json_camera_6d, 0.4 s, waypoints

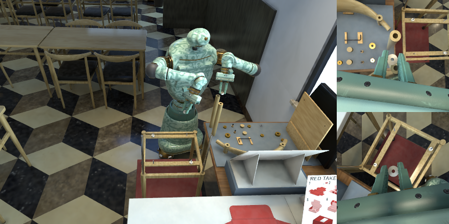R 104 -8 1466, -39 88 28, -70 -48 53, 21. L 353 -132 1540, -13 98 18, -98 -14 10, 20. Base. Camera 1976, 5 -76 -65
{"right": {"position": [0.104, -0.008, 1.466], "rotation": [-0.595, -0.009, -0.804, -0.703, -0.480, 0.525], "gripper": 0.021}, "left": {"position": [0.353, -0.132, 1.540], "rotation": [-0.124, 0.161, -0.979, -0.984, -0.145, 0.101], "gripper": 0.020}, "base": [0.000, 0.000, 0.000]}

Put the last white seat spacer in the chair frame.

{"right": {"position": [0.105, -0.009, 1.466], "rotation": [-0.594, -0.010, -0.804, -0.702, -0.481, 0.525], "gripper": 0.000}, "left": {"position": [0.353, -0.132, 1.541], "rotation": [-0.124, 0.161, -0.979, -0.984, -0.146, 0.100], "gripper": 0.000}, "base": [-0.021, -0.040, -0.038]}
